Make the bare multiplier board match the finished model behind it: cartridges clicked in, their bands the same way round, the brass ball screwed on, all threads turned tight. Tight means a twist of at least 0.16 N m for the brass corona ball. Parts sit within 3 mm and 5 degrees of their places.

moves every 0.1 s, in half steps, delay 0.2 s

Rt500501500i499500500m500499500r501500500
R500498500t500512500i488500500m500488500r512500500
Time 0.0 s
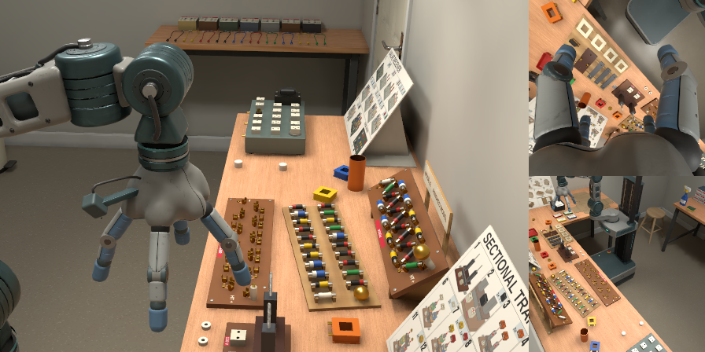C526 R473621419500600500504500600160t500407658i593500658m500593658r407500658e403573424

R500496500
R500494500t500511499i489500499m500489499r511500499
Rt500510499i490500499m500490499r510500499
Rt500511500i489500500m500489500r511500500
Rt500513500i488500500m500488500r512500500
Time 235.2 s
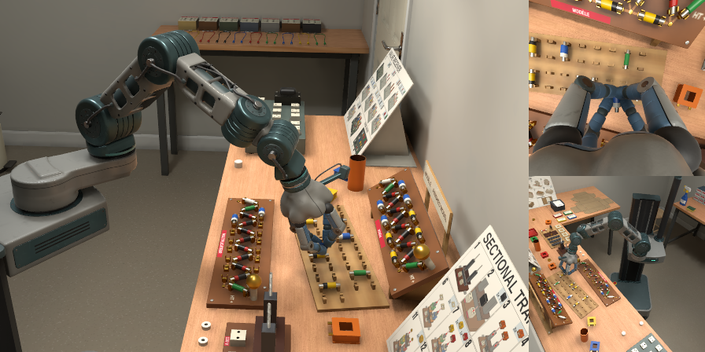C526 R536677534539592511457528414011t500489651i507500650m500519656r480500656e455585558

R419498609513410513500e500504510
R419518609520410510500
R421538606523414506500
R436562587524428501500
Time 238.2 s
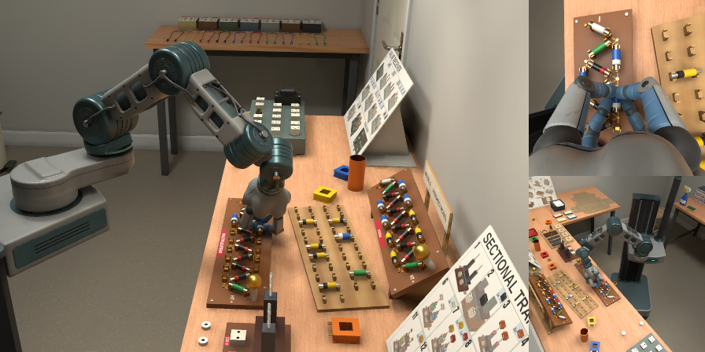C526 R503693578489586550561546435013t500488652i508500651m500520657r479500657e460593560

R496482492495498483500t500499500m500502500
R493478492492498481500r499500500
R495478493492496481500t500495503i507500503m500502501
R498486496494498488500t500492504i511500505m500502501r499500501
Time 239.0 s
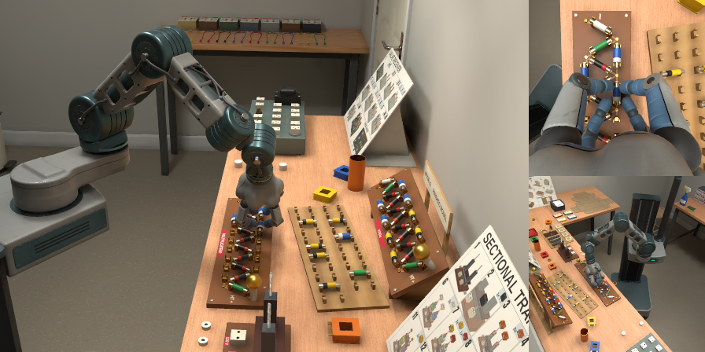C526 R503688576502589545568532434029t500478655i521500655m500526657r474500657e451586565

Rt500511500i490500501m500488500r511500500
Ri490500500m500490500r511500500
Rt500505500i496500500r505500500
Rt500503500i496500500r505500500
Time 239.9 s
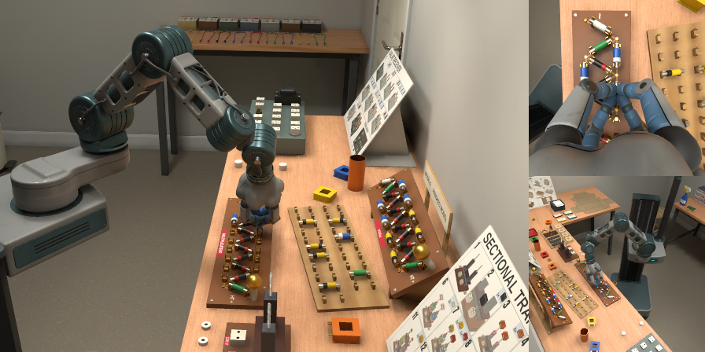C526 R503688576502589545568532434004t500489657i512500657m500511657r488500657e451586565

R500516503t500499501
R500518503i499500500r501500500
R502524504m500499500
R501526506r501500500
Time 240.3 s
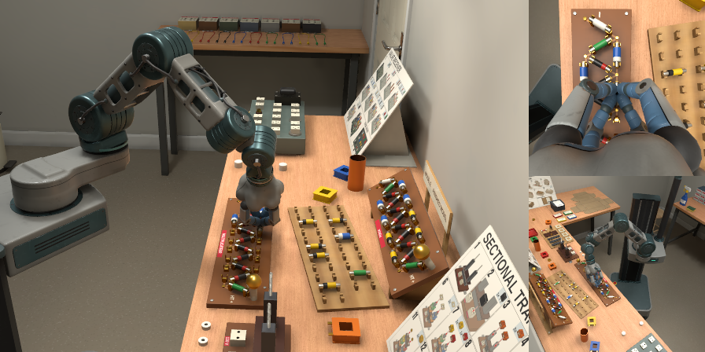C526 R503689576502589545568532434005t500488658i513500658m500512657r488500657e452586565

Rm500500501
R502524504
Rm500500502
hold
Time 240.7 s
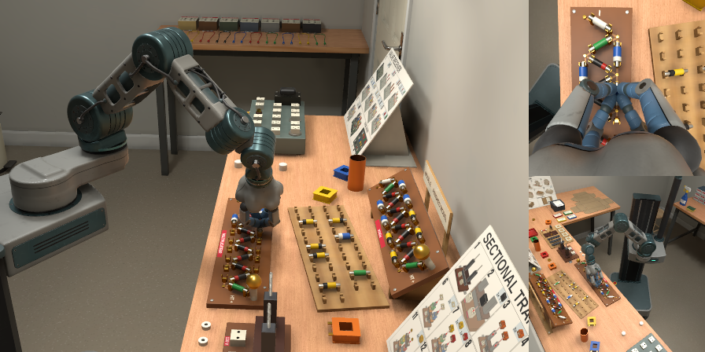C526 R503690576502589545568531434005t500488658i513500658m500512657r488500657e452587565

R502522504
R502508504
R505486504502502501500t500495500i505500500m500506502r495500500
R516448502498514503500t500485500i514500500m500518502r484500500
R532416498492530504500m500516500
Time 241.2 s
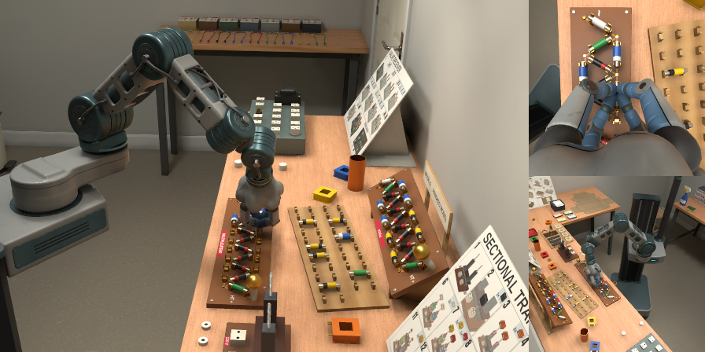C526 R503690576502590544568531434005t500488658i513500658m500511657r488500658e452587565

R567422492489554504500m500510499r490500500
R602450487486574504500
R619476485490586503500e520510523
R620490487494590498500
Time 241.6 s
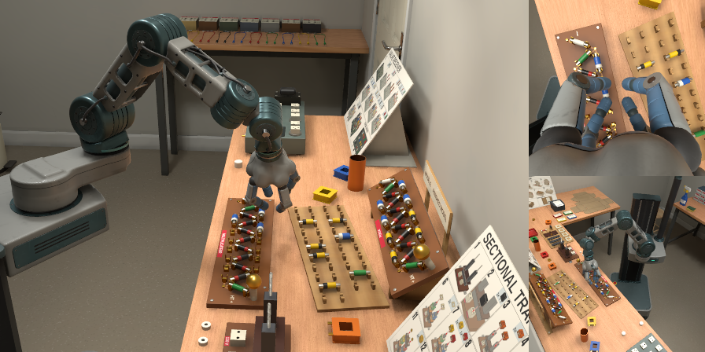C526 R514675575511592537544529415035t500473658i526500658m500527658r473500658e449581569

R618506486498592493500
R618524483500592490500
R604550485503582487500
R581570490504568485500
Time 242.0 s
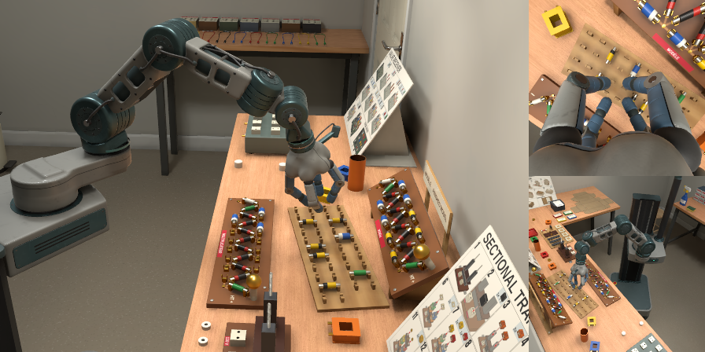C526 R537673571529593522490525404035t500473658i527500658m500527658r473500658e455584574

R548566494503546487500
R520550498502526491500
R503526500
R498512499500502497500
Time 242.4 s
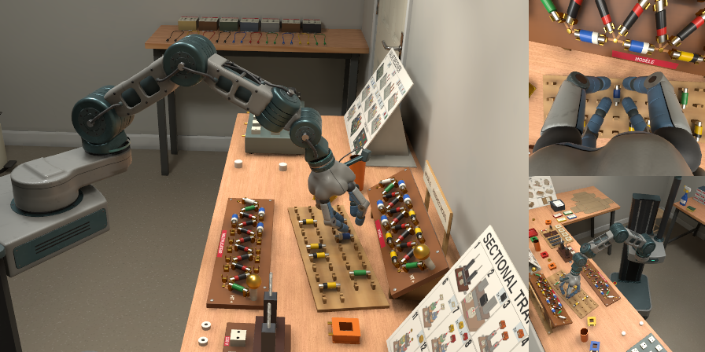C526 R555686569544590506446531422035t500473658i527500658m500527658r473500658e464593577

hold
hold
R502514501
R504528501
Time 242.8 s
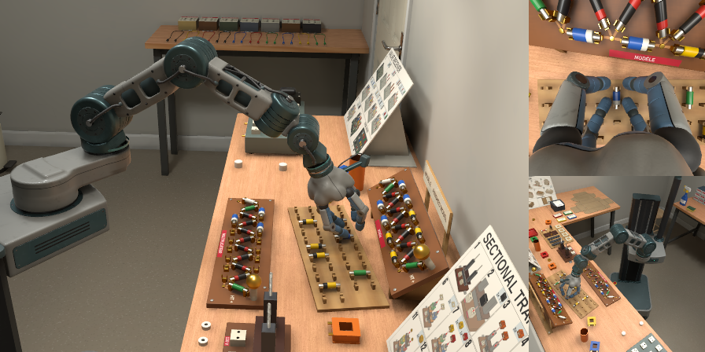C526 R555689568545589505445532423035t500473658i527500658m500527658r473500658e465595578

R504530501
R501524498
R498514499
hold
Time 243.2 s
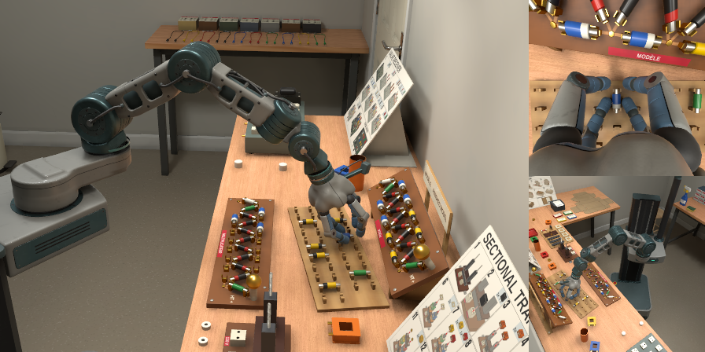C526 R556694569545589505445532423035t500473658i527500658m500527658r473500658e466597577

Rm500501500r499500500
Rt500506499i494500499m500495500r505500500
hold
Rt500506500i494500500
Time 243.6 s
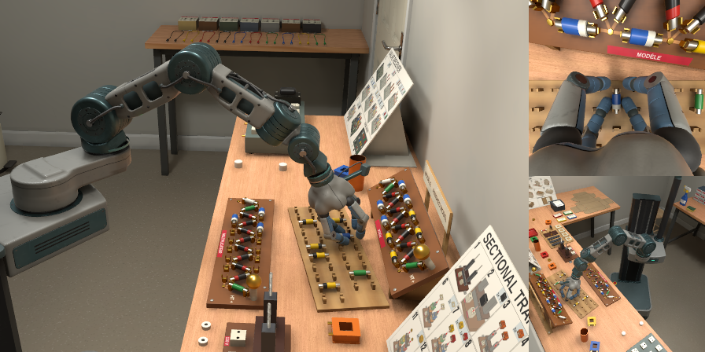C526 R556694568545589505445532423034t500473658i527500658m500525657r474500657e467598577

Rt500505500i495500500m500501500r499500500
Rt500501500i499500500m500499500r501500500
Rt500505497i492500496m500490496r510500496
Rt500512493i481500489m500478489r522500489
